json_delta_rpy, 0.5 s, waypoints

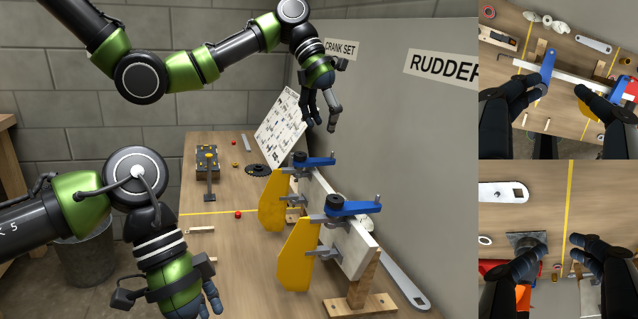R 448 -122 148, 36 9 -93, -10 99 6, 30, tips 0 -24 145, 12 23 147, -12 23 147. L 721 209 336, 26 -2 -97, 23 -97 8, 43, tips 0 30 145, 12 -30 147, -12 -29 147. Base. Camera 440 -391 539, 13 89 -43, 99 -14 3

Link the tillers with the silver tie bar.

{"right": {"position": {"x": -12.1, "y": -13.5, "z": 0.7}, "rotation": {"roll": -0.5, "pitch": 2.0, "yaw": -1.3}, "thumb": {"thumb_x": 0.0, "thumb_y": -0.8, "thumb_z": 0.0}, "index": {"index_x": 0.0, "index_y": -0.1, "index_z": 0.4}, "middle": {"middle_x": 0.0, "middle_y": 0.8, "middle_z": 0.0}}, "left": {"position": {"x": -73.8, "y": 109.2, "z": -68.9}, "rotation": {"roll": -6.9, "pitch": -1.9, "yaw": 34.5}, "thumb": {"thumb_x": 0.0, "thumb_y": 0.1, "thumb_z": 0.2}, "index": {"index_x": 0.0, "index_y": -0.5, "index_z": -0.3}, "middle": {"middle_x": 0.0, "middle_y": 0.1, "middle_z": 0.1}}, "base": {"forward": 0.1, "left": -0.1, "turn_left": 0.0}}
